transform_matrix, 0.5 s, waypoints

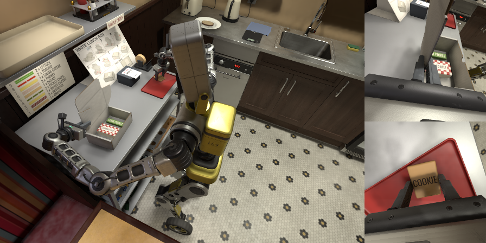R 417 -521 21, 15 -7 -99, -40 -92 0, 57. L 555 106 128, -3 -91 -41, -100 3 1, 6. Base. Camera -33 612 938, 14 -64 -75, -95 -30 9
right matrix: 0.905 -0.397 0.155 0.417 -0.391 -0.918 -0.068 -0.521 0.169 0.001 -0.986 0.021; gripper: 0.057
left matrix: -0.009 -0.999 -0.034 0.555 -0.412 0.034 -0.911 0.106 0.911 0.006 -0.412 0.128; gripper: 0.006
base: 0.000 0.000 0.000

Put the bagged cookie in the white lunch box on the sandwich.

right matrix: 0.937 -0.308 0.164 0.430 -0.304 -0.951 -0.052 -0.441 0.172 -0.002 -0.985 0.085; gripper: 0.054
left matrix: -0.008 -0.999 -0.034 0.555 -0.410 0.034 -0.911 0.106 0.912 0.006 -0.410 0.129; gripper: 0.000
